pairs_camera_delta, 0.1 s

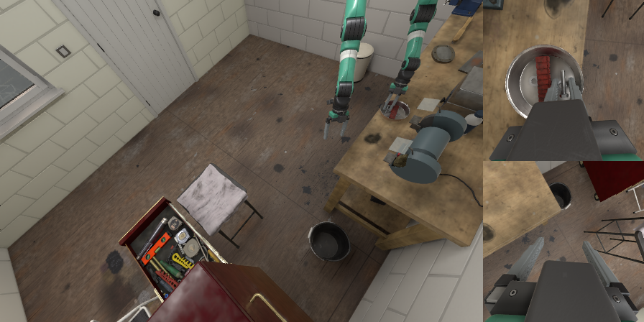R 480 -133 1047, 11 74 66, -98 20 -6, 80. L 876 -317 1206, -3 76 64, -84 -37 40, 20. Base. Camera 1106, -21 -47 -86

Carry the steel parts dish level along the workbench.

R: position x=+0 y=+0 z=+0 | L: position x=+0 y=-4 z=-5 rotation rx=+0.0 ry=+0.1 rz=+0.1 | base forward=+0 left=+0 turn_left=+0.0
